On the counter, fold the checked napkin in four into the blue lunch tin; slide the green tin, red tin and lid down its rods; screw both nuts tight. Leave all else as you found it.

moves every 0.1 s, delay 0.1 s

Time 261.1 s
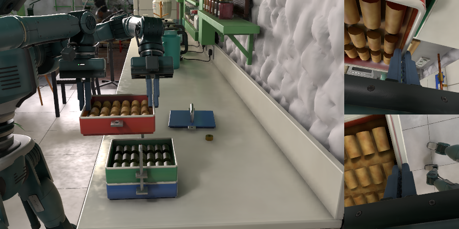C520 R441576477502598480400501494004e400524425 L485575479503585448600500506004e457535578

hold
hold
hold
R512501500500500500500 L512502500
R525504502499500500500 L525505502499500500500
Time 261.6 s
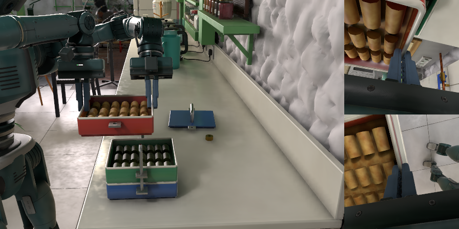C520 R441576477502598480400500494004e399524425 L485575479503585447600500506004e457536578

R531506503 L530508502498500501500
R527507502499501500500 L527509501
R519510501 L518511500
R511512500 L511513500
R506515501 L505516500
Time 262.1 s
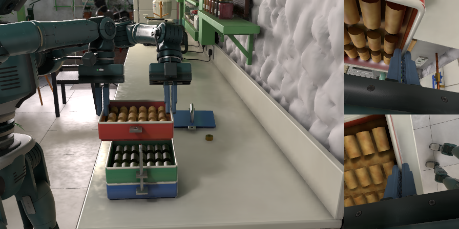C520 R453580478500598479400499495004e406527431 L497580479501584446600502505004e458541573

R502516501 L502516500
R500510501 L500511500
R500502500500500500500
hold
hold
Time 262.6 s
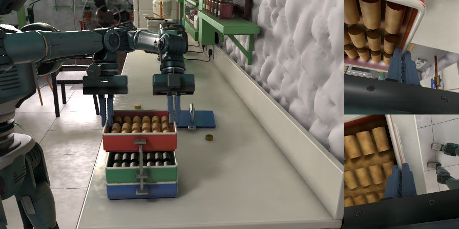C520 R455587478500598479400499495004e408530431 L499586479502584446600502505004e458545572

R499500501499500499500 L499500502499499499500
R499502502 L499501503
R500503502 L499503503499499499500
R500504501 L500504501
R500505500500500500500 L500505500
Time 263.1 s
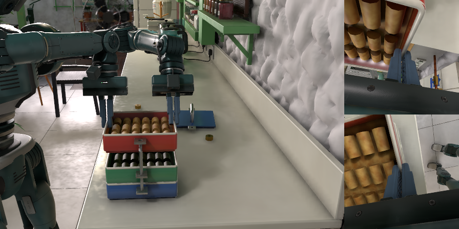C520 R455588478501598478400500494004e408531431 L499587480503584445600501506004e459545574

R500506500 L500507500
R500505500 L500506500
hold
hold
R501504499498500501500 L501506499499499501500
R502503498497500501500 L502506499498499502500
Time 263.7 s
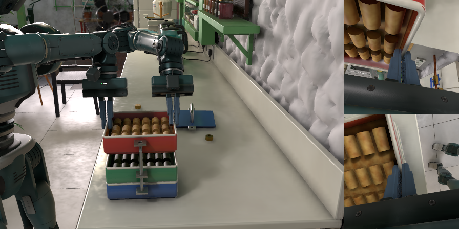C520 R455589478502598479400501494004e408531431 L499587480503583445600500506004e459545575

R502503499497500501500
L501505500
R501504500 L500505500499499500500
R500504500
R499503500 L499505500
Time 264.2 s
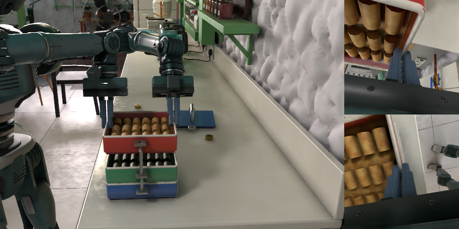C520 R455588478501597477400500494004e409531432 L499588480503582443600501506004e459546575

R499503499
L499505499
R499503498
L499505498
R499503497
R500503497 L500505497
hold
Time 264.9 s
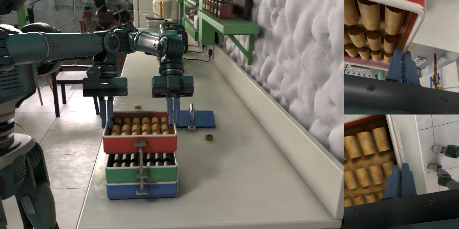C520 R455588478501597477400500494004e408531431 L499588480503582443600501506004e459546575

R501504498 L501505498
R502503499 L502504499
hold
R501499501 L500499501
R499499502 L499499502
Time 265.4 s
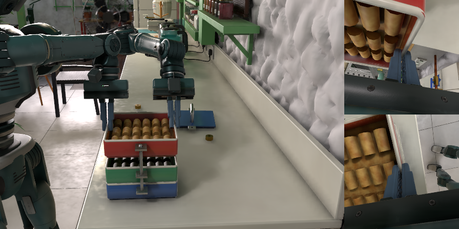C520 R455590477501597476400499494004e409532431 L499589479502582443600502506004e459547574

R499499501 L498500501
hold
R499499500
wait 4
R498499501
hold
R498498500499500500500
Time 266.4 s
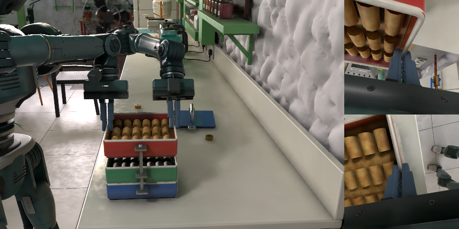C520 R455590478501597476400499494004e409532432 L499590480502582443600501506004e459547575

R499498500
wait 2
R500498501496499499500 L500498502497499499500
R500498501494499498500 L501497503495498499500
R500498502495499499500 L500497504496498499500
R499498502
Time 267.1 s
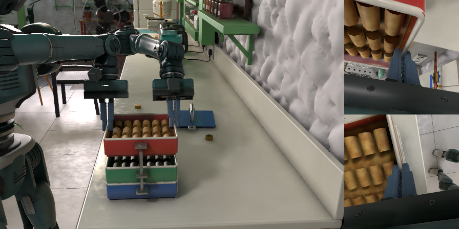C520 R455590478502596471400500494004e410531433 L499589480504579439600501507004e460548578

R498499502 L499499503
R497499503 L498499503
R497498502 L497499502
R497498502
R496498501 L497499500
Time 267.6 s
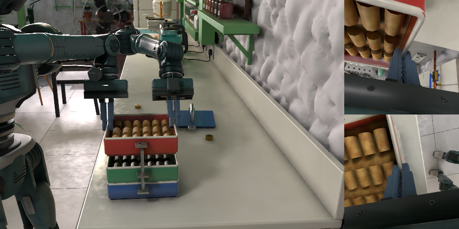C520 R455590478502596470400500493004e410530434 L499589480504579438600501508004e460548580

R496498500
R497498500 L497499499
R498498499 L498499499
L499499498
R499499499 L500499498
L500499499
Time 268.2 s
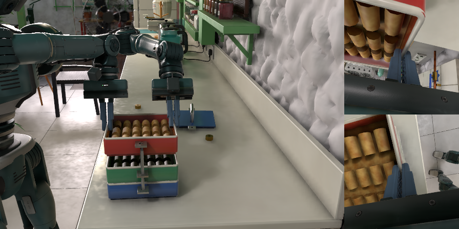C520 R455590478502596471400500493004e410530433 L499589480504579438600501508004e460548579

R500498500
R500498501 L500499501
R500498502
R499499502499501499500 L499499501500500500500
R498500502e500496502 L499500500500501500500
